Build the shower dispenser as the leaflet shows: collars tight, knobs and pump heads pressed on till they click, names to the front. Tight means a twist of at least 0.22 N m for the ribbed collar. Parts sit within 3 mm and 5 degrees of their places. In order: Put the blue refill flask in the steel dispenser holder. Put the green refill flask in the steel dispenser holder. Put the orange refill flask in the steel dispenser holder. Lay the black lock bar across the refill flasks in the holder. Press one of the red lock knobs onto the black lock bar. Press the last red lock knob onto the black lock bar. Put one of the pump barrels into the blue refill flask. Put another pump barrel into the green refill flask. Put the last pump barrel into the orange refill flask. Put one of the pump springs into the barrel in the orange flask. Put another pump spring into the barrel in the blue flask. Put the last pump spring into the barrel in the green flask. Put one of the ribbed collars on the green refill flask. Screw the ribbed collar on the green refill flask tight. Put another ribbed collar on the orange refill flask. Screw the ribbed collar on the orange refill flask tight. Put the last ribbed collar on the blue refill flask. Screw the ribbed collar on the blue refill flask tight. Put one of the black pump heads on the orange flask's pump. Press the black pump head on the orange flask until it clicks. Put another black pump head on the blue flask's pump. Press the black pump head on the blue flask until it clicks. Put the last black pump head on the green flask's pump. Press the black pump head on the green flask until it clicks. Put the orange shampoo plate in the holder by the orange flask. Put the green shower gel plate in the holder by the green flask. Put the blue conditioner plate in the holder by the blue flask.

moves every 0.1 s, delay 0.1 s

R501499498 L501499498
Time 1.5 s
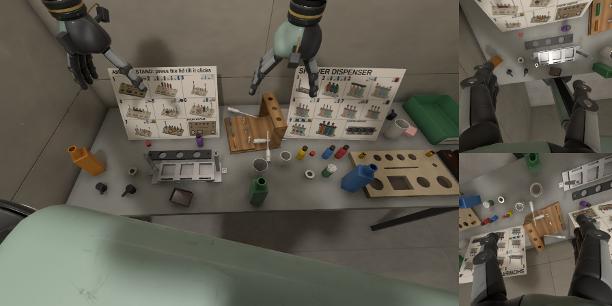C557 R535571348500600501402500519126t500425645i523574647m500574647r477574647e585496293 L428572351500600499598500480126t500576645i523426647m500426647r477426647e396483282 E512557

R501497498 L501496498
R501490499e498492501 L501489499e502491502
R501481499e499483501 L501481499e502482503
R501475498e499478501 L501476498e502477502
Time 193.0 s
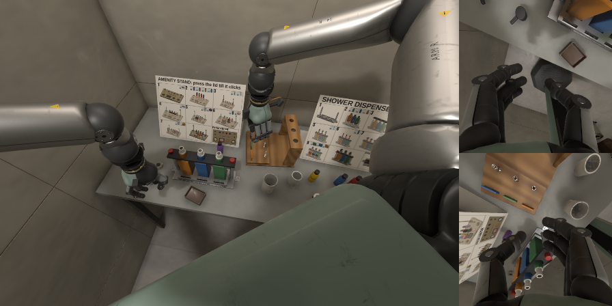C554 R529632372505600497552495415027t500476645i523520647m500520646r477520647e583529342 L436640310498600500598502519030t500525645i523470647m500478647r477470646e386530270 E474555

R518528536499481500500t500501500i500501500m500502500r500501500e488524509 L495502489500498499500
R518529537499480500500t500498501e486526509 L497501494
R518529536499480500500t500496502e485527508 L499500497500499500500
R518528535499481500500e481528508
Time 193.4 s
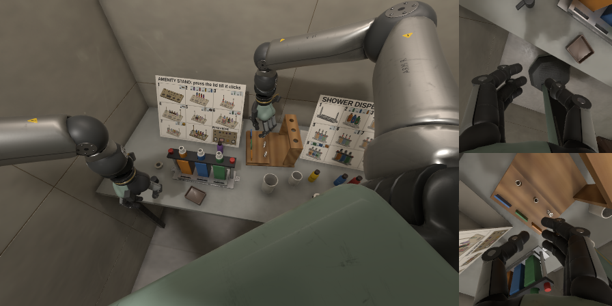C554 R537646388507600496575493434024t500479644i523520646m500520646r477520646e578540346 L434641306500600500598500522030t500525645i523470647m500478647r477470646e384531268 E474555

R516526534499482500500e477528509
R515525531500483500500e475527507
R510521520500488500500e479523503
R504514509501493500500
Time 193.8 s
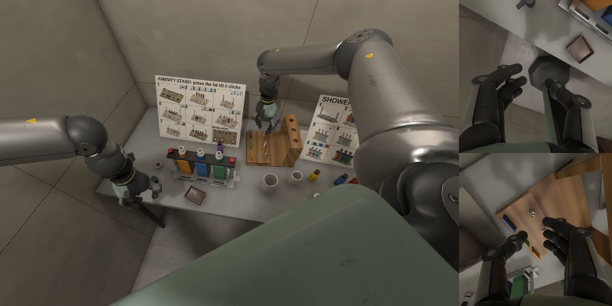C555 R544658403508600496589491456026t500477645i523520647m500521646r477520646e569551348 L434641306500600500597500522030t500525645i523470647m500478647r477470646e384530267 E474555

R501508503
R501503501501499500500
hold
hold
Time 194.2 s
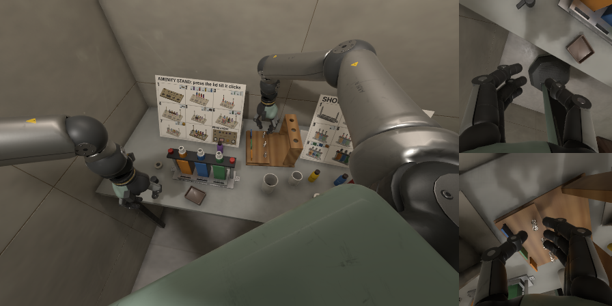C554 R545661405508600497591492460026t500477645i523520647m500521646r477521646e568553348 L435640306500600500597500522030t500525645i523470647m500478647r477470646e384530268 E474555

hold
hold
R499507497
R498515496
R499517496
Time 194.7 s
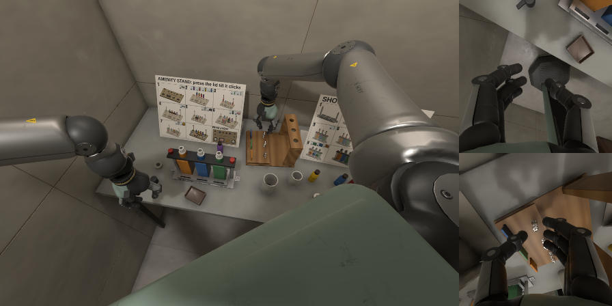C554 R545664404508600497591491460026t500477645i523520647m500521646r477521646e567555348 L434640306500600500597500522030t500525645i523470647m500478647r477470646e384530268 E474555

R499514497
R500507498
hold
hold
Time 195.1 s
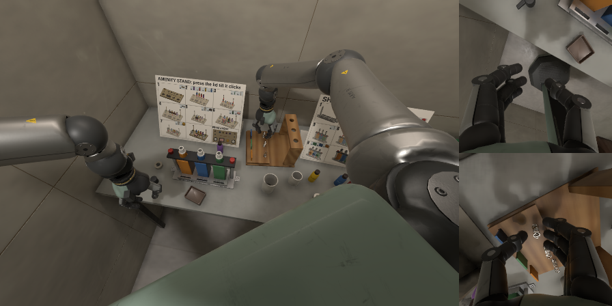C555 R544669404508600497591491460026t500477645i523520647m500521646r477521646e566557348 L435640306500600500597500522030t500525645i523470647m500478647r477470646e384530267 E474555

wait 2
Rt500502500i500498500m500499500r500499500
Rt500505500i500495500m500496500r500495500
Rt500505500
Rt500505500i500495500m500496500r500495500
Rt500505500i500495500m500496500r500495500
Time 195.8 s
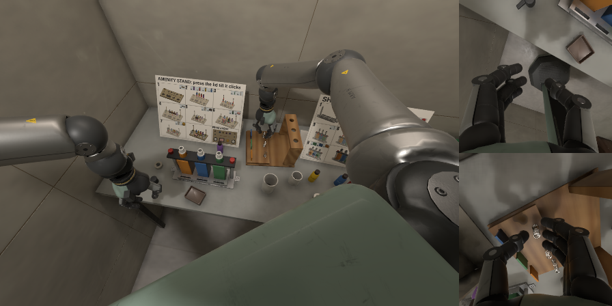C555 R544669404508600497591492460019t500481645i523516647m500518646r477517646e566557348 L435640306500600500597500522030t500525645i523470647m500478647r477470646e384530267 E474555

Rt500505500i500495500m500496500r500495500
Rt500505500i500496500m500496500r500495500
Rm500496500
Rt500501500m500499500r500499500
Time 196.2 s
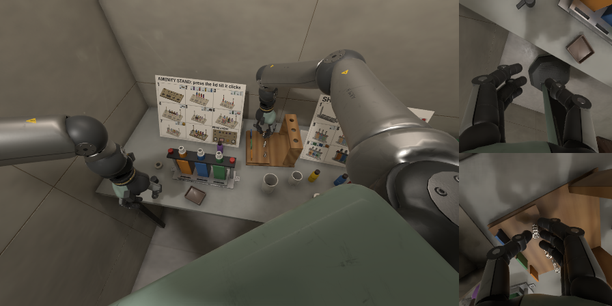C555 R544669404508600497591492460010t500486645i523511647m500514646r477511647e566557348 L435640306500600500597500522030t500525645i523470647m500478647r477470646e384530268 E474555

Rt500503498i500499499r500499499
Rt500506497i500497499m500497499r500498499
Rt500507497
Ri500497499m500495498r500498499
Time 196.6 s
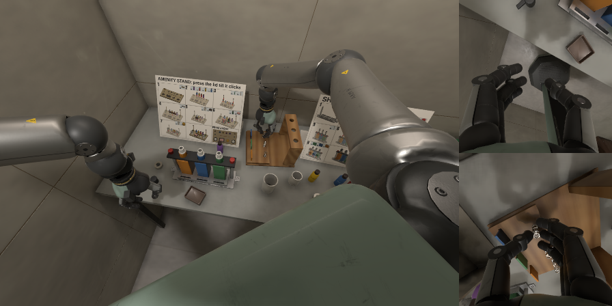C555 R544669404508600497591492460009t500488644i523509646m500514647r477509646e566557348 L435640306500600500597500522030t500525645i523470647m500478647r477470646e384530268 E474555

Rt500506498m500494498r500498499
Ri500498499
Rm500493498
Rr500499500
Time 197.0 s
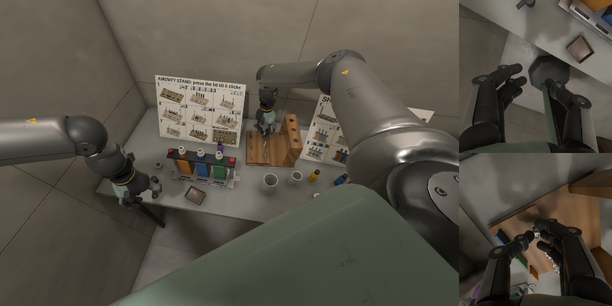C555 R544669404508600497591492460008t500490644i523506645m500515647r477507645e566557348 L435640306500600500597500522030t500525645i523470647m500478647r477470646e384530268 E474555

R500497498
R499487498t500504498
R498475498
R491465493
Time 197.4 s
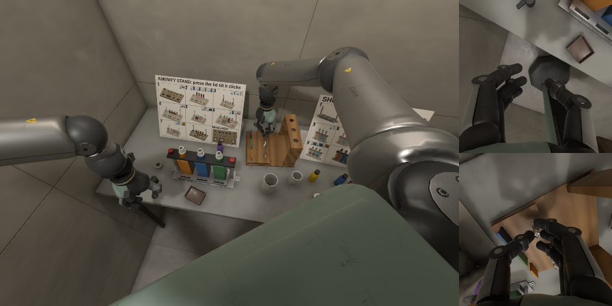C555 R544664404508600497591492460008t500490644i523506645m500515647r477507645e568554348 L435640306500600500597500522030t500525645i523470647m500478647r477470646e384530267 E474555

R482460488500500501500
R474462483501500502500t500503499
R467466480501500502500
R462472477501500502500
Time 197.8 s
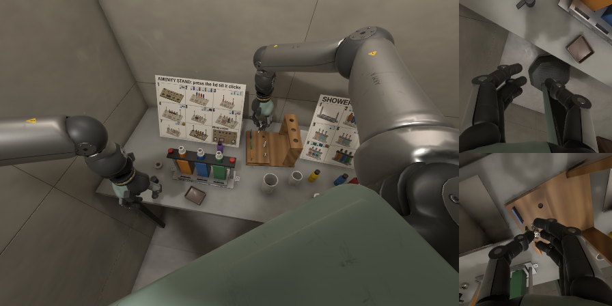C554 R533648398505600498591495459008t500489644i523506645m500515647r477507645e573544347 L434640306500600500597500522030t500525645i523470647m500478647r477470646e384530268 E474555

R458478475501500503500
R456481475501500503500m500493497
R457482475501500503500
R457482474501501503500
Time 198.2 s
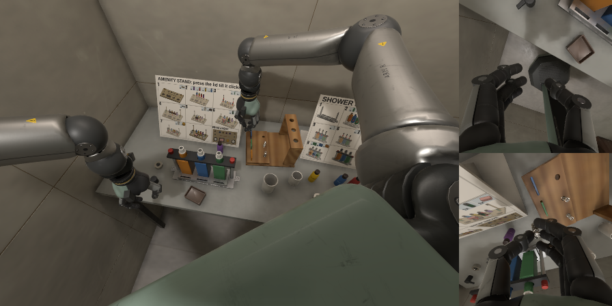C555 R515639388501600500591499459008t500489644i523506645m500514647r477507645e571541347 L434641306500600500597500522030t500525645i523470647m500478647r477470646e384530268 E474555

R458482475501501503500e484491502
R457482475501500503500e478486502
R458482475501500503500e477483501
R457482475501500504500
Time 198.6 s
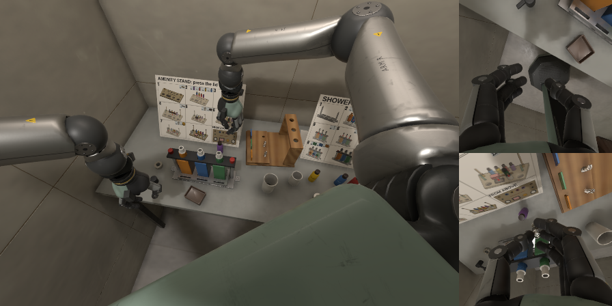C554 R496632377496600503591504459008t500489644i523506645m500514647r477507645e563535348 L435640306500600500597500522030t500525645i523470647m500478647r477470646e384530268 E474555

R458483475501500504500
R458483475501500503500
R457482475501500503500
R457482475501500503500
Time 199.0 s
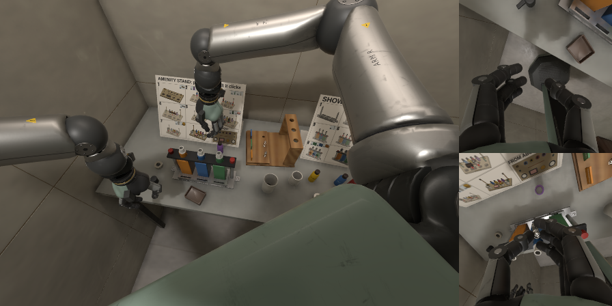C554 R477624366491600504591510459008t500489644i523506645m500514647r477507645e553532348 L435640306500600500597500522030t500525645i523470647m500478647r477470646e384530268 E474555

R458483475501500503500
R460486476501500503500
R464491479501500503500e472496496
R476501485501500503500e480499497
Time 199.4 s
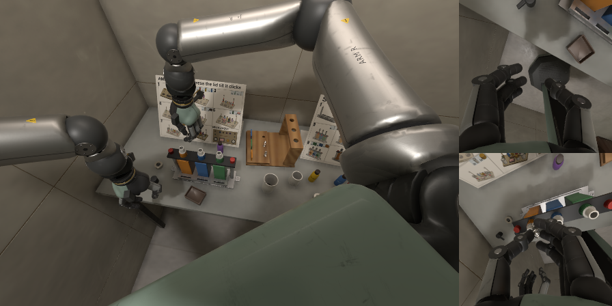C554 R460619356487599506590514459008t500489644i523506645m500514647r477507645e540530347 L435641306500600500597500522030t500525645i523470647m500478647r477470646e384530268 E474555

R489509492e489505499 L501500499
R498509497e496508501
R500504499
hold
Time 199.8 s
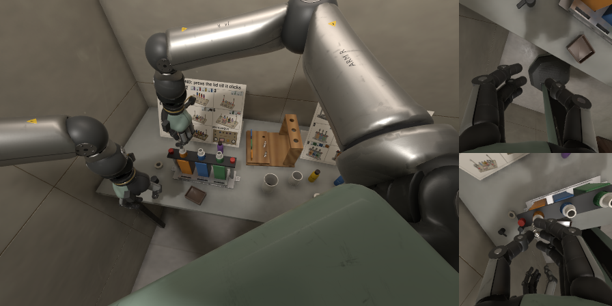C554 R456622355486599506590515459008t500489644i523506645m500514647r477507645e538532346 L435641306500600500597500522030t500525645i523470647m500478647r477470646e384531268 E474555

hold
R500499498
hold
hold
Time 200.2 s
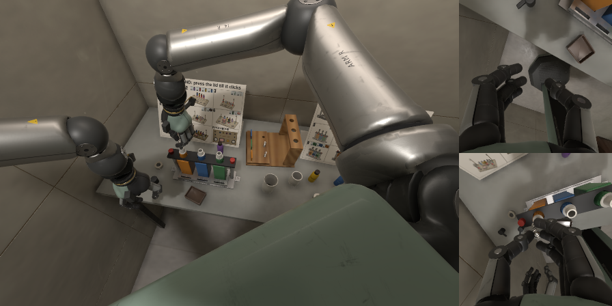C554 R456623354486599506590515459008t500489644i523506645m500514647r477507645e538532347 L435641306500600500597500522030t500525645i523470647m500478647r477470646e384531268 E474555

R501499498501500499500
R501498497500500498500
R500501497500500498500
R500505499
